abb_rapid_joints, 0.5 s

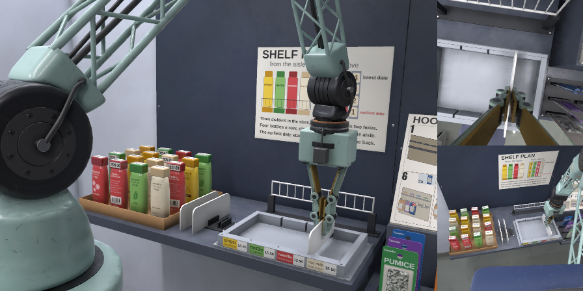R joints 17 41 115 2 23 -18, 703 -200 69, 2 1 -100, 0 -100 0, 3. Torso joints 160. Base. Camera -309 -500 453, 84 51 -18, 52 -86 2
MoveAbsJ [16.9,41.3,114.6,1.6,23.0,-18.5], vmax, fine, tool0;
g_MoveTo 2.8;
Set_torso [160.2];
Set_base [0.0,0.0,0.0];

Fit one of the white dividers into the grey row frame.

MoveAbsJ [16.5,42.5,113.9,0.0,23.3,-16.6], vmax, fine, tool0;
g_MoveTo 0.0;
Set_base [-0.1,0.0,0.0];
